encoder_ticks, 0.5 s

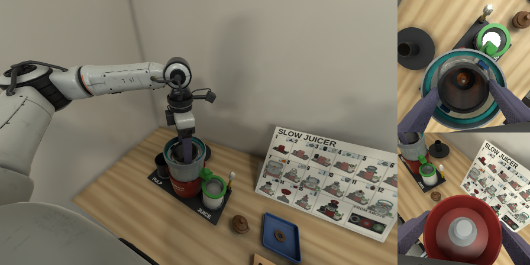R joints 95 97 -42 136 -54 90 -170, 296 -275 409, 44 36 -82, 64 -77 0, 123. L joints 103 53 -94 110 -80 94 11, 426 238 235, 0 0 -100, -72 -69 0, 94. Torso joints 363. Base. Camera 147 39 584, 70 35 -62, 45 -89 0
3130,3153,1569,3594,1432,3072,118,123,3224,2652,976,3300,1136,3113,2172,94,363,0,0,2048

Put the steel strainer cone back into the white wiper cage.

3130,3152,1570,3593,1432,3073,118,113,3202,2656,967,3308,1113,3091,2174,108,363,0,0,2048
